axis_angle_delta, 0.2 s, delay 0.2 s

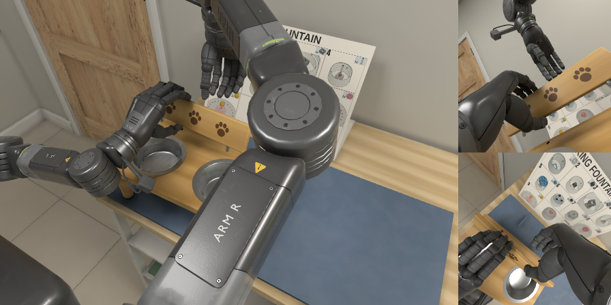R 544 3 266, -47 0 -88, 87 14 -47, 40, tips 15 19 124, 21 74 126, 4 74 125, -12 75 121, -28 77 109. L 511 63 215, 89 -8 -45, -44 4 -90, 54, tips 15 -9 124, 22 -78 125, 4 -79 126, -13 -79 122, -27 -74 109. Base. Camera 64 -334 681, 59 37 -71, 51 -86 -2

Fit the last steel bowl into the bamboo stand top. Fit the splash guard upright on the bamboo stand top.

right position: -2.5 -0.1 -3.9; rotation: 0.00 -0.48 -0.88 3.8; gripper: 3.1; thumb: 0.0 0.4 0.1; index: 0.0 -0.5 0.0; middle: 0.0 -0.5 0.0; ring: 0.0 -0.5 0.0; little: 0.0 -0.5 0.0
left position: 0.0 0.0 0.0; rotation: -0.95 0.25 -0.18 0.1; gripper: 3.9; thumb: 0.2 -2.8 -0.4; index: -0.1 1.4 -0.2; middle: -0.1 0.9 -0.2; ring: 0.0 0.3 0.0; little: 0.0 0.0 0.0
base: 0.0 0.0 0.0
